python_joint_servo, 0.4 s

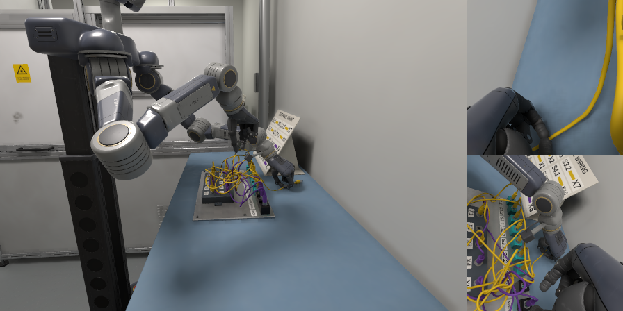R joints 62 63 -69 111 79 -81 -14, 440 -171 221, 0 0 -100, 58 82 0, 10, tips 15 29 124, 15 64 126, 6 43 74, -10 40 66, -21 39 59. L joints 3 45 -50 53 25 -47 -11, 633 3 2, 19 18 -97, -71 70 0, 0, tips 17 -39 107, 19 -52 108, 7 -44 65, -10 -42 58, -21 -41 52. Torso joints 670. Base. Camera 384 -953 405, 5 96 -26, 100 -5 -1
right.servo_j([1.080, 1.094, -1.213, 1.929, 1.374, -1.412, -0.252])
right.gripper.move(0.010)
right.move_thumb(0.015, 0.029, 0.124)
right.move_index(0.015, 0.064, 0.126)
right.move_middle(0.006, 0.043, 0.074)
right.move_ring(-0.010, 0.040, 0.066)
right.move_little(-0.021, 0.039, 0.059)
left.servo_j([0.056, 0.781, -0.876, 0.933, 0.429, -0.826, -0.198])
left.gripper.move(0.000)
left.move_thumb(0.017, -0.039, 0.107)
left.move_index(0.019, -0.052, 0.108)
left.move_middle(0.007, -0.044, 0.065)
left.move_ring(-0.010, -0.042, 0.058)
left.move_little(-0.021, -0.041, 0.052)
torso.move(0.670)
base.move(0.000, 0.000, 0.000)

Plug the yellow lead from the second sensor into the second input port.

right.move_thumb(0.015, 0.029, 0.125)
right.move_index(0.015, 0.065, 0.125)
right.move_middle(0.006, 0.044, 0.073)
left.servo_j([0.065, 0.712, -0.892, 1.036, 0.346, -0.864, -0.128])
left.move_thumb(0.018, -0.045, 0.104)
left.move_index(0.020, -0.047, 0.105)
left.move_middle(0.007, -0.044, 0.064)
left.move_little(-0.021, -0.041, 0.053)
